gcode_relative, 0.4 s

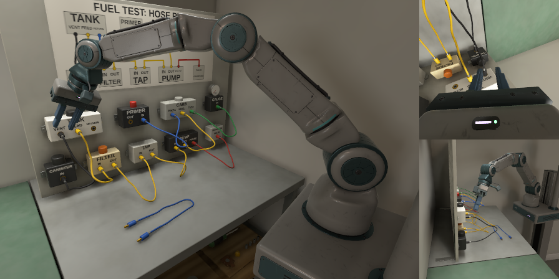R 734 343 274, 42 30 -85, 16 91 39, 28. Camera 5 610 509, 57 -73 -37, -78 -63 4

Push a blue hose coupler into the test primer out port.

G91 G1 X-72.2 Y-22.8 Z-16.1 A-4.9 B0.8 C18.9 S28.4
